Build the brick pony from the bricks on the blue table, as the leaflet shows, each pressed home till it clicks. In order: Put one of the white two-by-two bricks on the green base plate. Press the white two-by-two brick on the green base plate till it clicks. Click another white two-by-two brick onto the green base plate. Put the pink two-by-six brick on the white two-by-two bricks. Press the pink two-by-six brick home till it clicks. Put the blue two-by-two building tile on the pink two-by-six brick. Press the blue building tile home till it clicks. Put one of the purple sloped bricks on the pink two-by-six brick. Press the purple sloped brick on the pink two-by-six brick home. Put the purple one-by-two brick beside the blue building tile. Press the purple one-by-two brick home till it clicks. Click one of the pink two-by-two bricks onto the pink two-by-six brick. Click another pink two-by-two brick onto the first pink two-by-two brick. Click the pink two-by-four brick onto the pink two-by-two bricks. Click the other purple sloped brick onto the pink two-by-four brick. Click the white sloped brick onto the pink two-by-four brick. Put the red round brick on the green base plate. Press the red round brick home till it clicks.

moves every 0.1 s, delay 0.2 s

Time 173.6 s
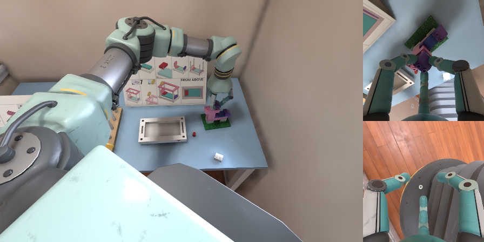C554 R530760175460584462432501573060t500462647i533519647m467519647e554642188 L535638373503600500600497493030t500521645i521490646m478489646e467560356 E534554

hold
L498501499500500499500
L497503499500501498500
L497505499
L498505499
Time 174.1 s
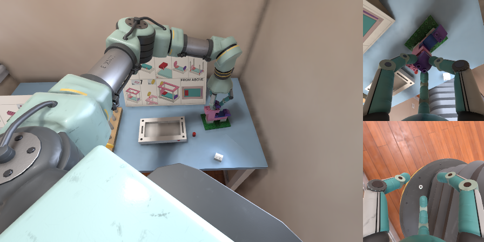C554 R530760175460584462432501573060t500462647i533519647m467519647e553642188 L535638373503600499600497492030t500521645i521490646m478489646e467560356 E534554

L499504500
L499504500
hold
L500502499
hold
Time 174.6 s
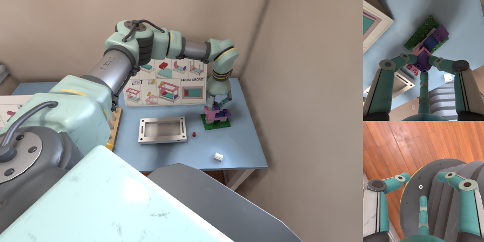C554 R530760175460584462432501573060t500462647i533519647m467519647e553642188 L534640374504600499599496491030t500521645i521490646m478489646e466562356 E534554

hold
hold
L500501499t500496498i491503496m510503496
Lt500495498i489504495m512504495
L499503499
L499504499
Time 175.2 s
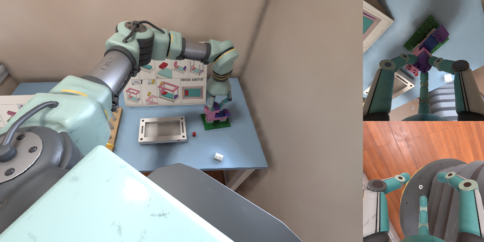C554 R530760175460584462432501573060t500462647i533519647m467519647e554642188 L534641374504600499599496491029t500520645i521490646m478489646e467562356 E534554

L499506499
L499507499
L499508499i490504497
L499508499
L499508499
